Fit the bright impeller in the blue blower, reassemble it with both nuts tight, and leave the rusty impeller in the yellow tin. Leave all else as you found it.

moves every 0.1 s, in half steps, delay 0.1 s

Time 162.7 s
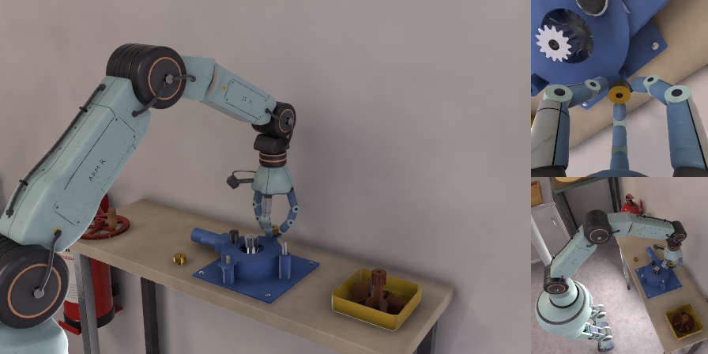C519 R510637553500600501509499600033t500475647i521513647m479512647e454542493

R500500500498394499500
R500500500498394499500
R500500500500392500500
R500500500500390500500
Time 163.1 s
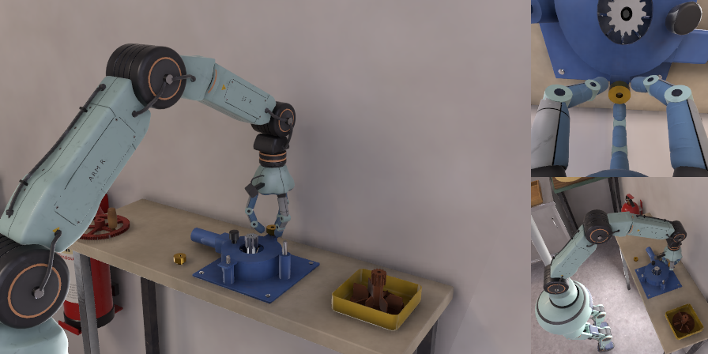C519 R510637553500600500434500575033t500475647i521513647m479512647e454542493

R500500500500392500500
R500500500500392500500
R500500500500394500500
R500498500500392500500t500505500i496497500m505497500
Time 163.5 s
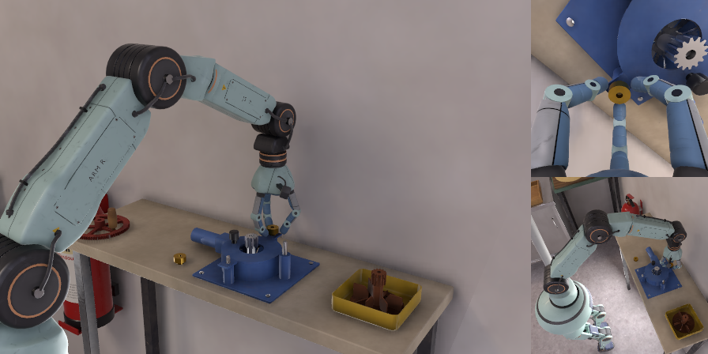C519 R510637553500600500400500504033t500475647i521513647m479512647e454542493

R500498500500392500500
R500500500500400500500t500505500i495497500m505497500
R500502500500438500500i495498500m505497500
R500500500500478500500t500503499i496497498m505498498
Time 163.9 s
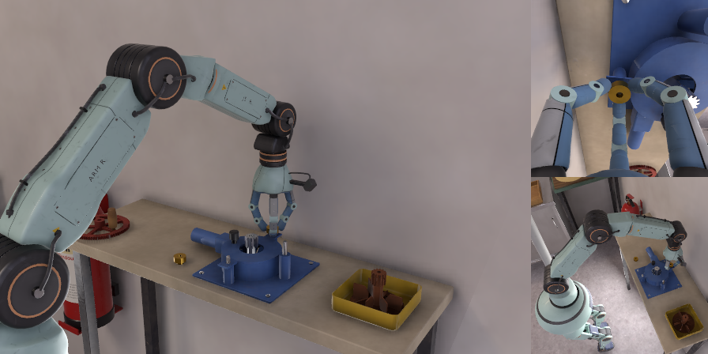C519 R510636553500600500419500441024t500480647i518511647m482510648e454542493

Rt500509496i489493494m512494493
Rt500515493i483489490m519490489
R500500500500508500500t500516492i482489489m520490488
R500500500500544500500t500515493
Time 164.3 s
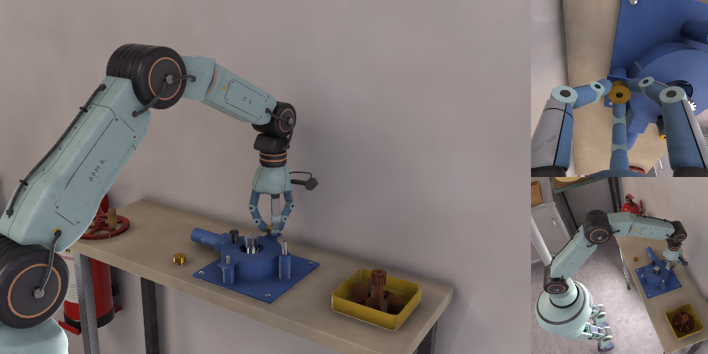C519 R510637553500600500419500442021t500481646i517509646m484509646e454542493

R500500500500586500500
R501500498500604500500m518488489
R501500498500608500500t500513494i483492491m515489491
R501500498500608500500t500514493i481491489m517488489
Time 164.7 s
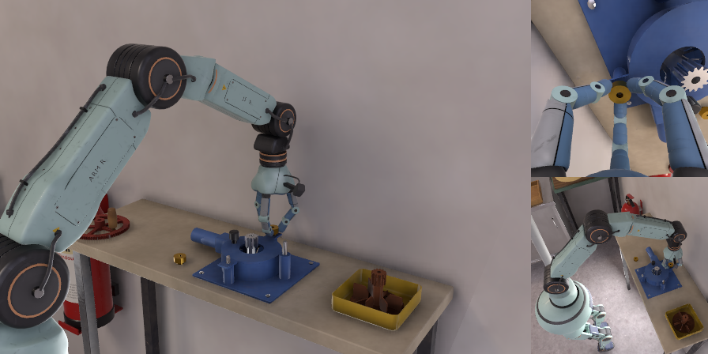C519 R510637553500600500400500508021t500481646i517509646m484510646e454542493

R500500500500608500500
R500500500500608500500
R500500500500610500500
R500500500500608500500
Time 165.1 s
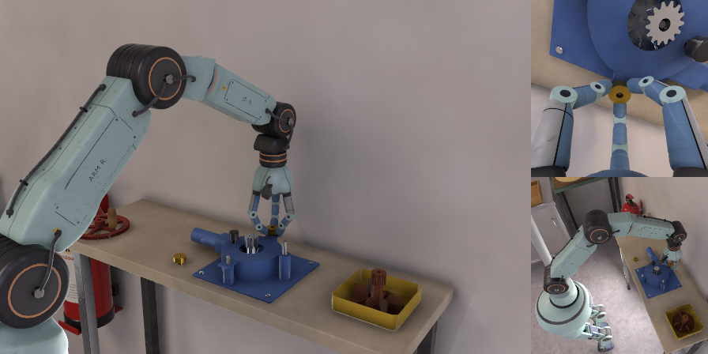C519 R510637553500600500438500578021t500481646i517509646m484510646e454542493

R500500500500608500500
R500500500500608500500
R500500500500608500500
R500500500500610500500
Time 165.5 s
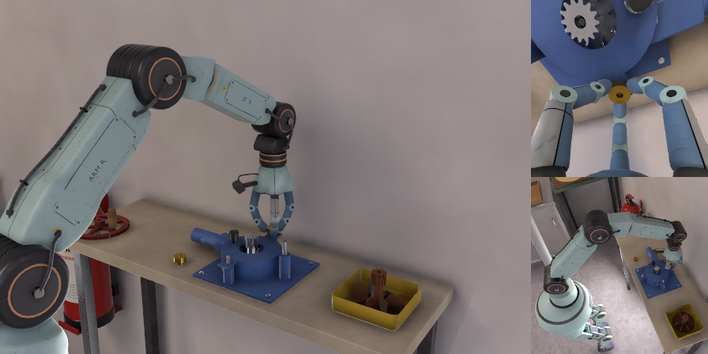C519 R510637553500600500514500599021t500481646i517509646m485510646e454542493

R500500500500608500500i480492490m517488490
R500498500500608500500
R500498500500608500500
R500500500501608498500
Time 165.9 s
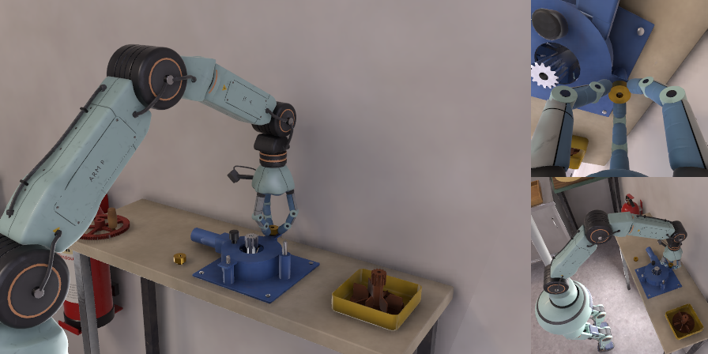C519 R510637553500600500581501558021t500481646i517509646m484509646e455542494

R500500500501608498500
R500500500500604500500
R500500500500594500500t500511495i485493493m513491493
R500500500500562500500t500504499i495498498m505497498
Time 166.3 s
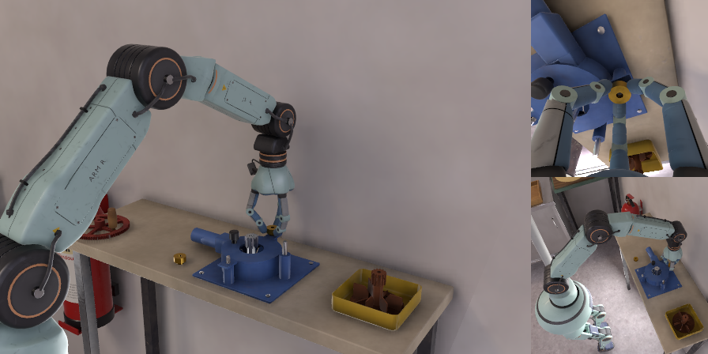C519 R510637553500600500599500486021t500481646i517509646m484509646e454542494

R500500500500528500500t500499500i501500500m499501500
R502500501500508500500t500497500i503501500m497501500
Rt500496500i503502500m496502500
R500500500
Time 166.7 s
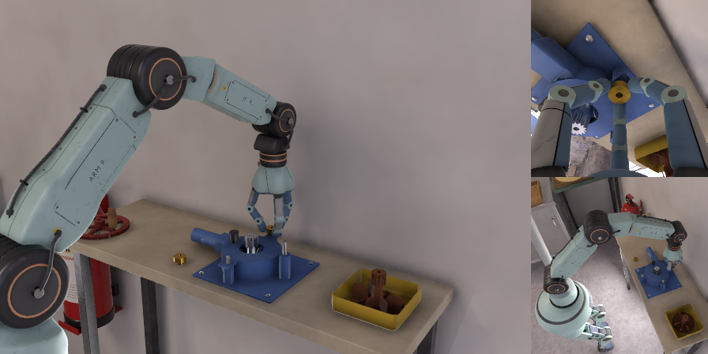C519 R510637553500600500596500473028t500478647i519510646m481511647e455542494

hold
R500500500500492500500t500499500i501501500m499501500
R500500500500456500500t500499500
R500500500500416500500
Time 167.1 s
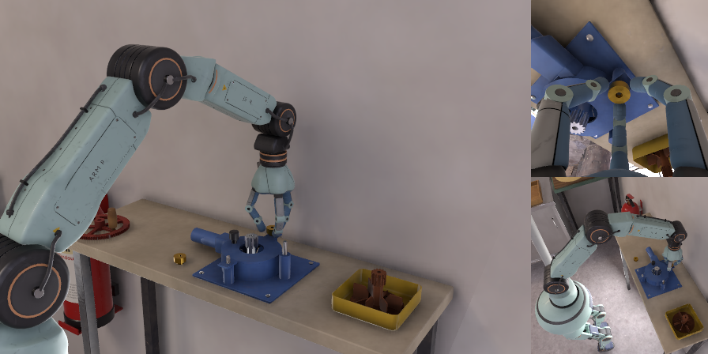C519 R510637553500600500599500487032t500476647i521512647m479512647e454542494

R500500500500396500500t500499500m499500500
R500500500500392500500
R500500500500390500500
R500500500500392500500
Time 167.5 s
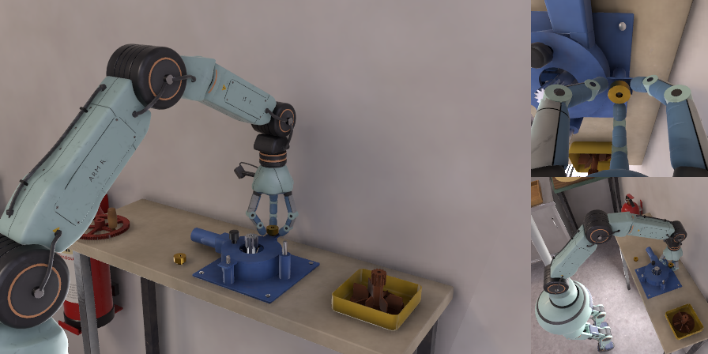C519 R510637553500600500579500562033t500475647i521512647m478512647e454542493

R500500500500392500500
R500500500499394502500
R500500500499394502500
R500500500500390500500
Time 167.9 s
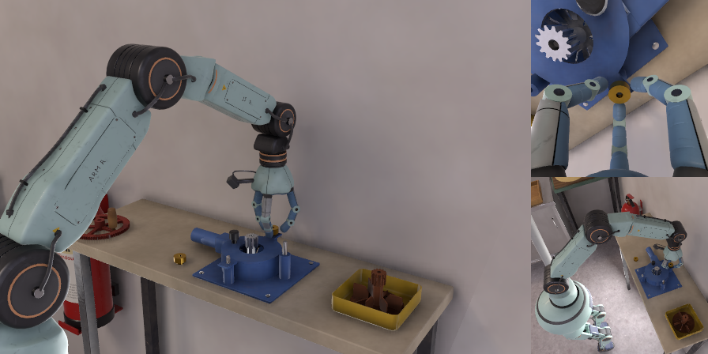C519 R510637553500600500510500599033t500475647i521512647m478512647e455542493

R500500500500390500500
R500500500500392500500
R500500500500392500500
R500500500500392500500
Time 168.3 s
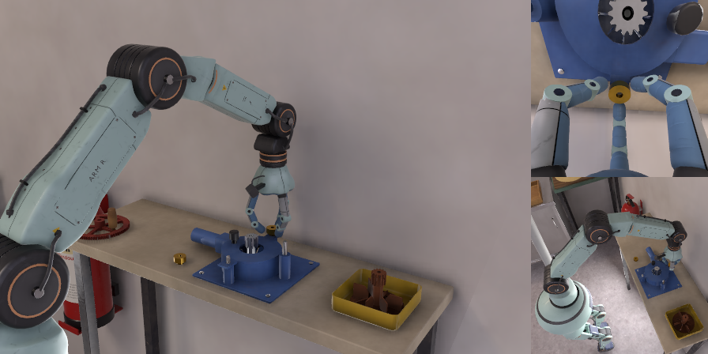C519 R510637553500600500434500575033t500475647i521512647m478512647e454542493

R500500500500392500500
R500500500500394500500
R500500500500394500500
R500500500500392500500t500505500i496498500m505497500
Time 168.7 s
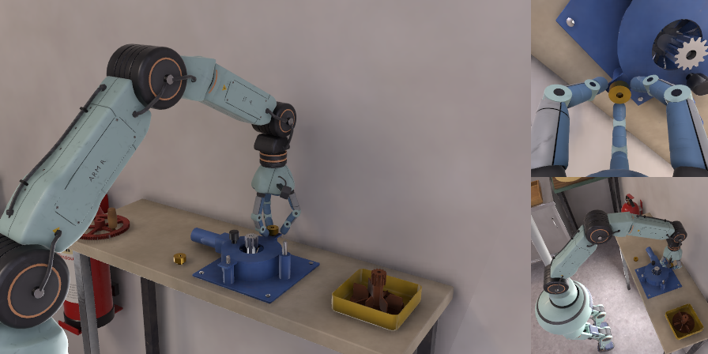C519 R510637553500600500400500505033t500475647i521512647m478512647e454542493

R500500500500392500500
R500500500500400500500t500505500i496498500m505497500
R500500500500436500500t500505500i495498500m505497500
R500500500500478500500t500503499i496497498m506498498
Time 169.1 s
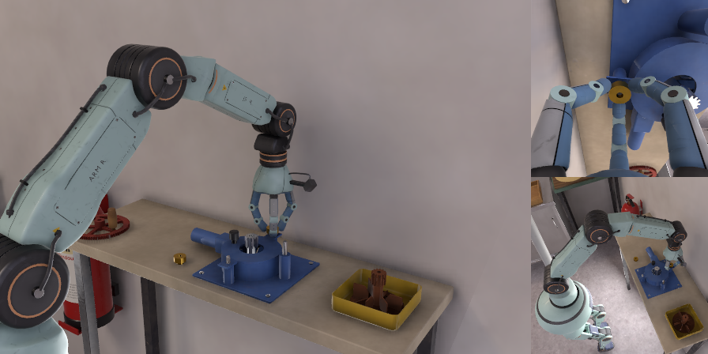C519 R510637553500600500419500441024t500480647i518511647m482509648e454542493

Rt500508496i489493494m513494493
R500500500500500500500t500514492i483489489m520490488
R500500500500508500500t500510495i488492493m515493492
R500500500500546500500m514494493
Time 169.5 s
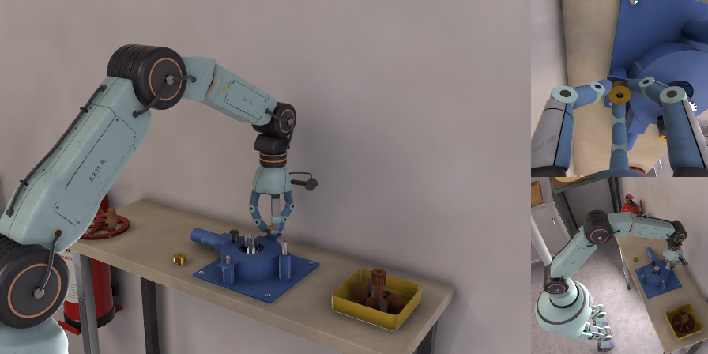C519 R510637553500600500419500442022t500481646i517510646m483509647e454542494

R500498500500586500500t500509496
R501498498500604500500m513493493
R501500498500606500500t500511495i485492492m515491492
R500498500500608500500t500512494i483491491m516490490
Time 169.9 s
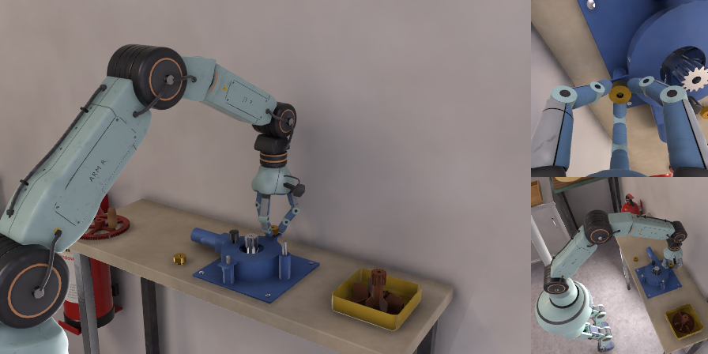C519 R510637553500600500400500509022t500481646i517509646m484510647e455542493

R500498500500608500500t500513494i481490490m518489489
R500498500500608500500
R500498500500608500500
R500498500500608500500
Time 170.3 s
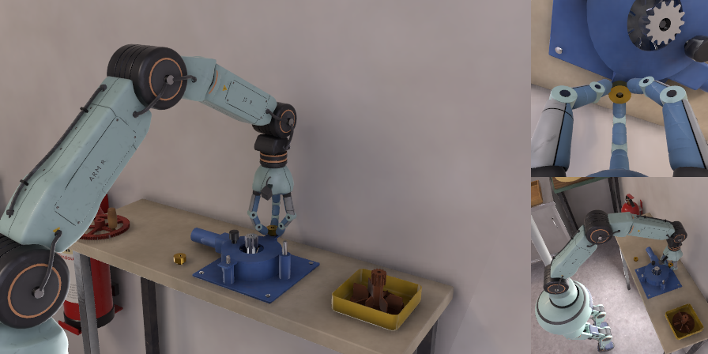C519 R510637553500600500438499579021t500481646i517509646m484509646e455542493

R500498500500608500500
R500498500500606500500
R500498500500608500500
R500498500500610500500
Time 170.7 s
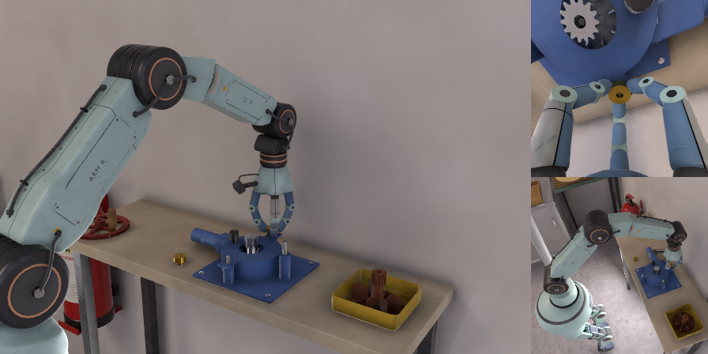C519 R510637553500600500514500599021t500481646i517509646m484509646e455542493

R500498500500608500500
R500498500500608500500
R500498500500606500500
R500498500500608500500
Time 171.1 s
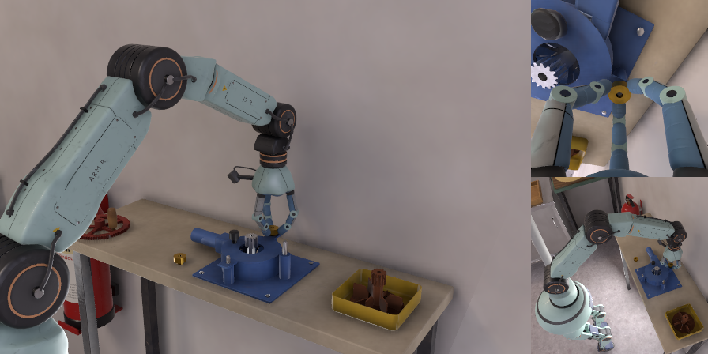C519 R510637553500600500582500558021t500481646i517509646m484509646e455542493

R500498500500606500500
R500498500500604500500
R500498500500596500500t500511495i486493493m514493493
R500498500500562500500t500504499i495498498m505497498
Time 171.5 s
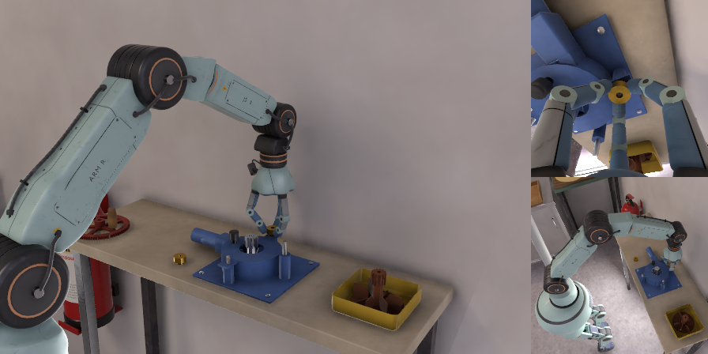C519 R510637553499600500599501486021t500481646i517509646m484509646e455542493

R500498500500528500500t500499500i501500500m499500500
Rt500497500i503501500m498501500
Rt500496500i503502500m497502500
hold
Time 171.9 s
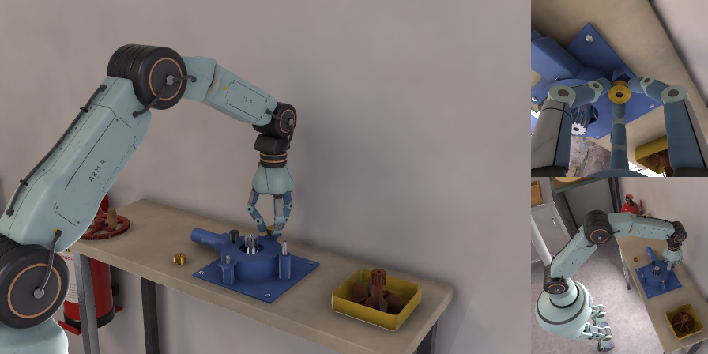C519 R510637553499600500596501473028t500478647i520510646m481510647e455542493

Rm497502500
R500502500500494500500i501501500
R500502500500456500500t500499500
R500500500500414500500i501501500
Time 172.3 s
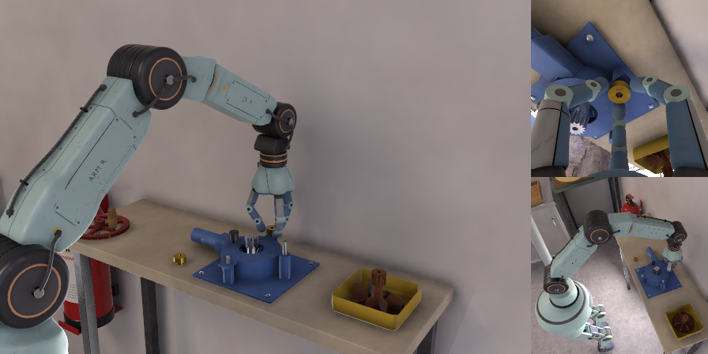C519 R510637553499600500599501487032t500476647i521512646m478512647e455542493

R500500500500396500500
R500500500500392500500
R500500500500392500500
R500500500500392500500
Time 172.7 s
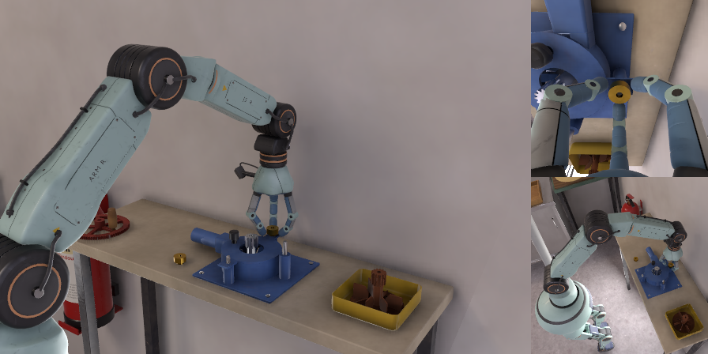C519 R510637553500600500578500562033t500475647i522512646m478512647e455542493

R500500500500394500500
R500500500500390500500
R500500500500392500500
R500500500500394500500
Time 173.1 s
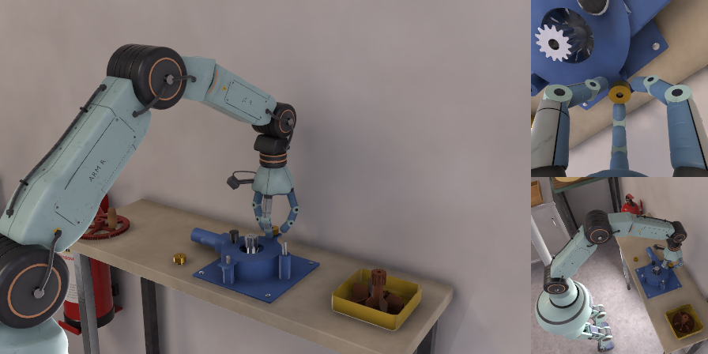C519 R510637553500600500510500600033t500475647i522512646m478512647e454542493

R500500500500392500500
R500500500500392500500
R500500500500392500500
R500500500500392500500
